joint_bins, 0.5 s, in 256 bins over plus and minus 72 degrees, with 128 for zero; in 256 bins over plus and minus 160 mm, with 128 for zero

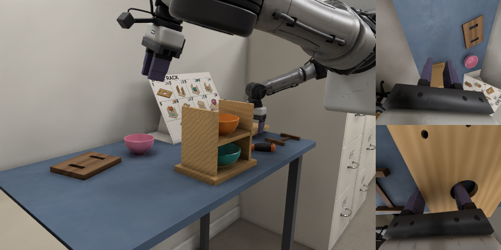R joints 69 59 -94 105 -107 72 -40, 468 -328 29, 0 0 -100, 100 -3 0, 63. L joints 134 80 -119 129 88 -91 -66, 402 401 319, 27 12 -96, 90 -39 20, 26. Torso joints 331. Base. Camera -71 915 368, 57 -79 -24, -81 -59 1

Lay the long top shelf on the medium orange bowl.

136 122 133 133 134 141 137 145 128 128 128 128 128 128 128 69 128 128 128 128
